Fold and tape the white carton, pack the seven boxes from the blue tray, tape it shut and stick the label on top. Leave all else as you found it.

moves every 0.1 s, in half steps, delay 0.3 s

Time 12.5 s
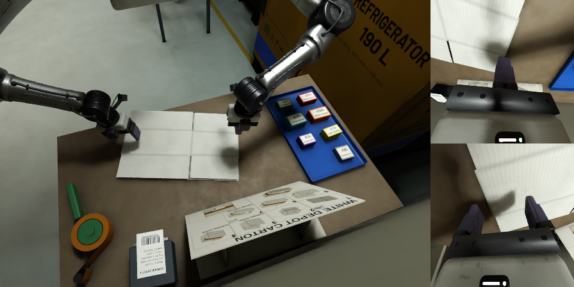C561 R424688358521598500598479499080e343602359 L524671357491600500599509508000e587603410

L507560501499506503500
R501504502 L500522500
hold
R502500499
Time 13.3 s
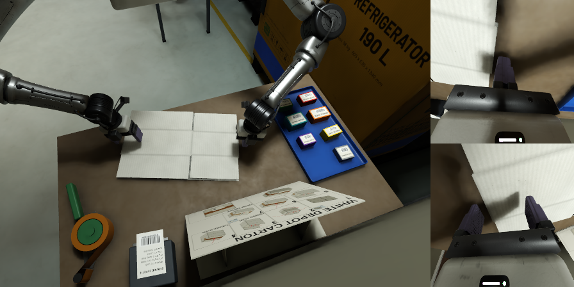C561 R425691359521598500598479499080e345604359 L533693357488599501599512499000e585610413

hold
hold
hold
R504512503 L496514502
R506524503 L490528503
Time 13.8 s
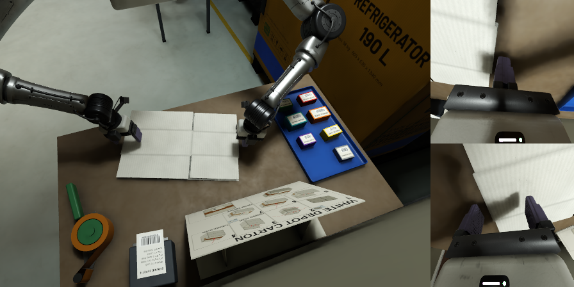C561 R424691359521598500598479499080e345604359 L533693357488599501599512499000e585610413

R506532503 L490536503
R507530501 L494532501
R504518498 L498520501
R502506499
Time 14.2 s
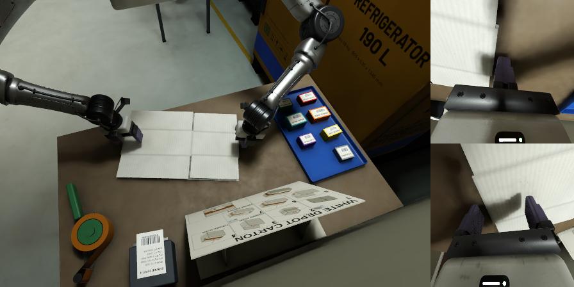C561 R425694359521598500598479499080e346605359 L532696358488599501599512499000e584612413

L498510501
L498510501500500500500
hold
R502502499
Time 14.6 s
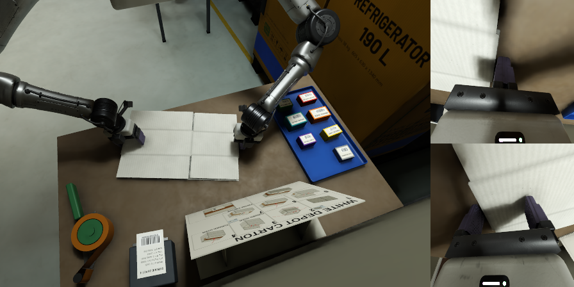C561 R426697359520598500598480499080e347608359 L531699358488599500599512499000e582614413

R509500500 L491506500
R517498498 L485502501
R520494499 L480500501
R513490500 L480502501
R513486500e506494490 L482502501
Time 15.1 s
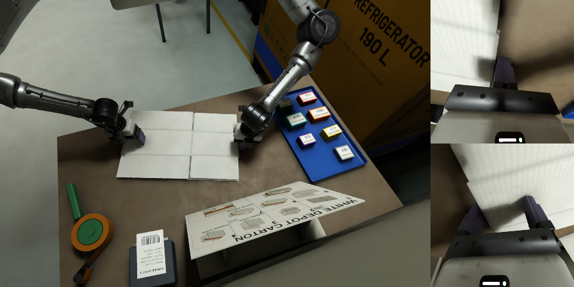C561 R427697359520598500598480499080e348608359 L531699358489599500599511499000e582614413

R516482500 L479502500
R520482499500498496500 L477502499
R522482499 L473502501
R522480499
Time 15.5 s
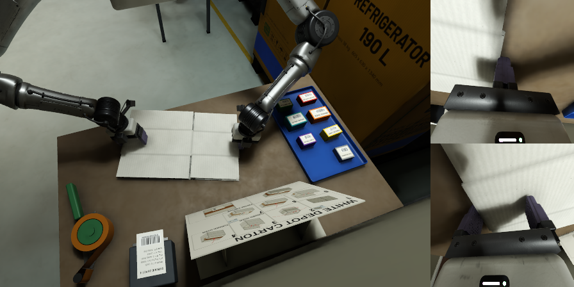C561 R428696359519598500598481498082e349608358 L530699358489599500599511499000e581614412

R523478501501500493507 L471502502
R523480501
R521480500
R521486500500498491500
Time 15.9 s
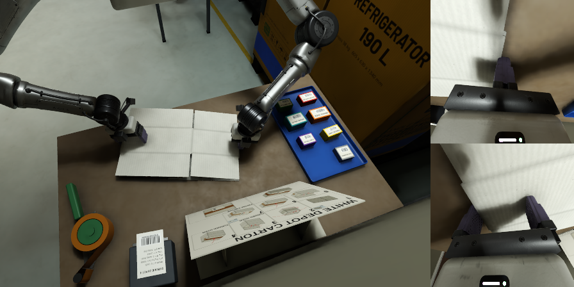C561 R429692359518598500598482499083e349607357 L529699358490600500600510499000e581614412

hold
hold
hold
hold
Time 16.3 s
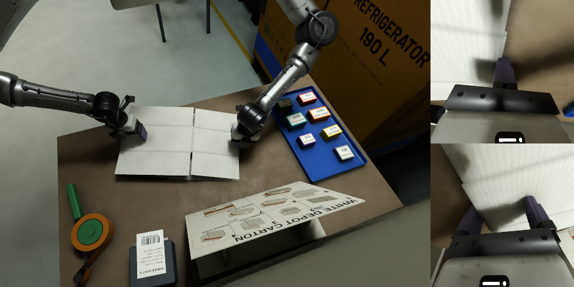C561 R429690359518598500598482499083e349606356 L529699358490600500600510499000e581615412

R522476499 L480502501
R525456500 L485502501
R530446500 L489502501
R530448502 L494502501
R532450501 L494502501
R532452501 L496500500
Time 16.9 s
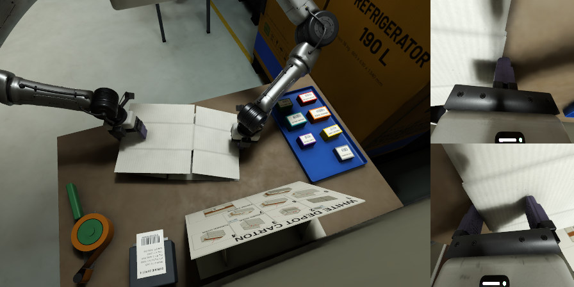C561 R430684359518598500598482499082e348604356 L529699358490599500599510499000e581614412

R534454500e515490481
R535454502e518490479 L493500499500500504500
R535456502e521492480 L487498500500500513500
R535458502 L480496501501500527500
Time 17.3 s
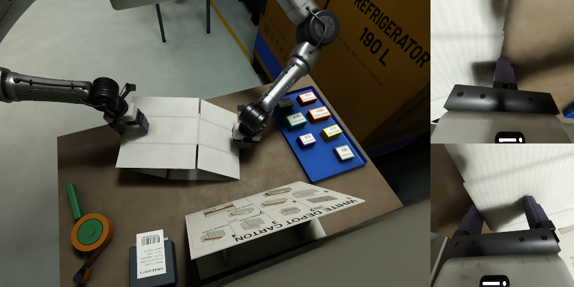C561 R435673359520598500598480499081e349602354 L530699358489599500599511499000e582614412

R537460501 L476496502501498536500
R540462499 L478496501500498538500
R543468500499500498510 L475496500500500538500
R543472500 L475496500500500538500e500512516
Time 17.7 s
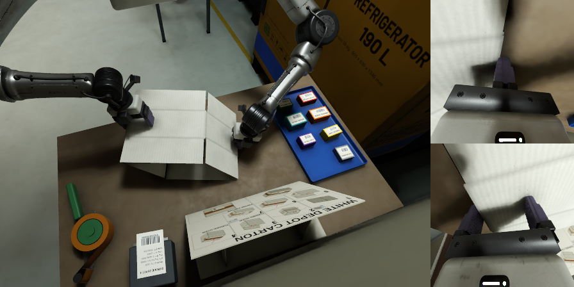C561 R442664359521598500598479499080e353600350 L528699358477597501597523499000e582615414

R547476500 L475496500501500540500
R548482501 L475496500500500538500
R550490500 L479496500500500534500
R546496500501500502493 L482496501499500528500
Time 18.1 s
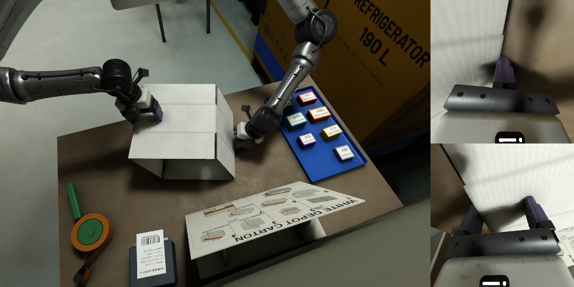C561 R451657359521598499598479499080e360600345 L524699358452588501588548499000e583617418

R531502499 L491496500501500518500
R511510499
R497514499 L502498499
L511498499
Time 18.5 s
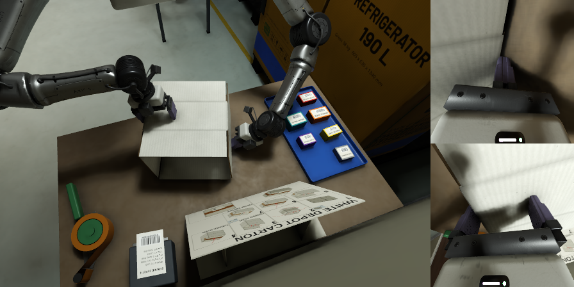C561 R461655359521598500598479499092e370602341 L521698358434575501575566499000e581622422

L527498499
L541494501498498501500
L540480510497492511500
L517464523497490524500
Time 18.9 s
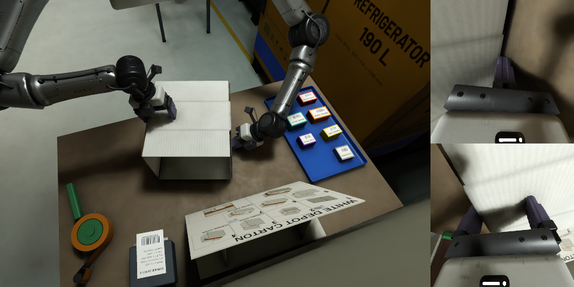C561 R460655359523597500597477499084e371603341 L521698358433574502574567499000e581623422

L499460532496488531500
L497458533495486532500
R501508502 L501458536495486532500
L502460538496488534500e515502558
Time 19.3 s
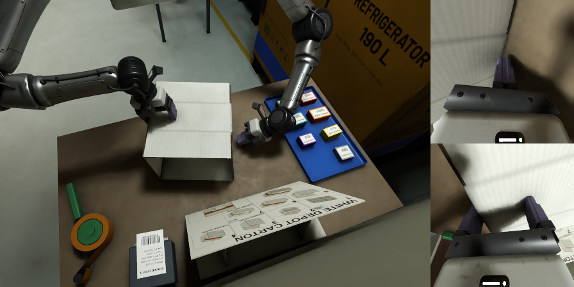C561 R461655358523597500597477499081e371603341 L527693361425566496566575501000e584622429

L498464539496488534500
L497466540495486532500
L494470544495486532500
L497472545496488534500
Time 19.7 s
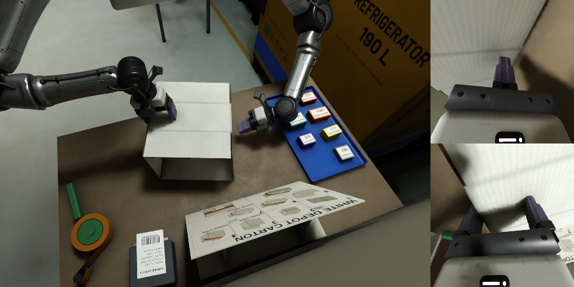C561 R461655358522597500597478499080e371603341 L527685367414549488549587503000e588623441

L497472545496488534500
L497472545495488532500
L495472546493488533500e480520568
L498474542495488532500e472524567
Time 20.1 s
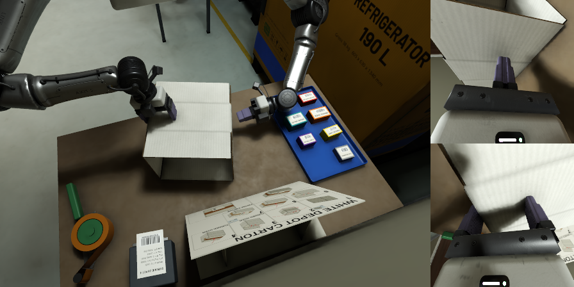C561 R461655358522597499597478499080e371603341 L526679376406527477527596503000e588625454

L499484528498492522500e481518544
Re504496495 L501494511
hold
hold
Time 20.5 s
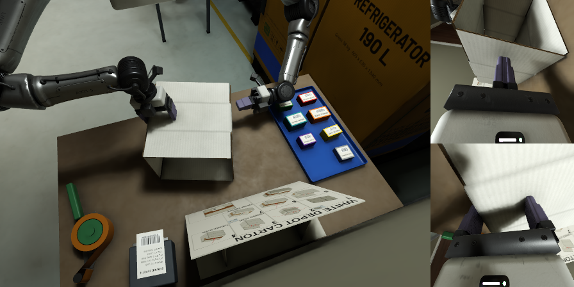C561 R461655358522597499597478499080e371603341 L525672386405501467501600500000e585628467

hold
hold
L479500502500492500500e487512518
L457500505500484500500e471524538
L447502503500480500500e460530544
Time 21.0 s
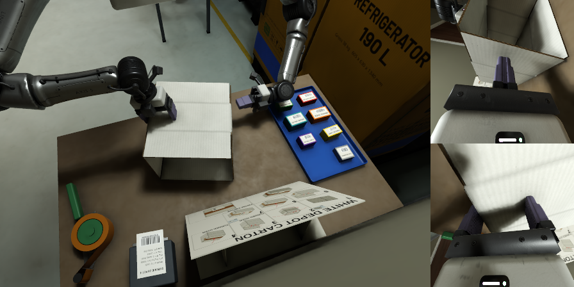C561 R461655358522597499597477499081e371602340 L525672386406500467500600500000e584629469

L453500498500478500500e456530540
L459498490500476500500e451532540
L460498485500474500500e446534538
L462498480498470501500e443532533
